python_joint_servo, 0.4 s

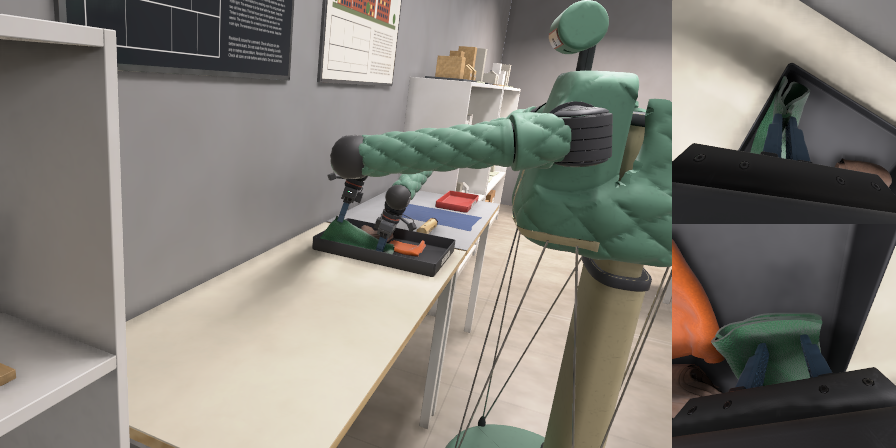R joints 69 52 -104 125 48 -72 84, 585 -190 29, 21 -1 -98, 2 100 0, 45. L joints 80 6 -99 90 -115 89 95, 737 -187 126, 22 17 -96, 16 -98 -14, 7. Torso joints 780. Base. Camera 324 1551 618, 23 -93 -28, -96 -26 8
right.servo_j([1.209, 0.903, -1.808, 2.180, 0.842, -1.264, 1.464])
right.gripper.move(0.045)
left.servo_j([1.388, 0.112, -1.725, 1.568, -2.004, 1.552, 1.660])
left.gripper.move(0.007)
torso.move(0.780)
base.move(0.000, 0.000, 0.000)

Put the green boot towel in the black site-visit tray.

right.servo_j([1.209, 0.903, -1.808, 2.179, 0.841, -1.263, 1.464])
left.servo_j([1.394, 0.040, -1.751, 1.489, -1.984, 1.593, 1.594])
left.gripper.move(0.005)
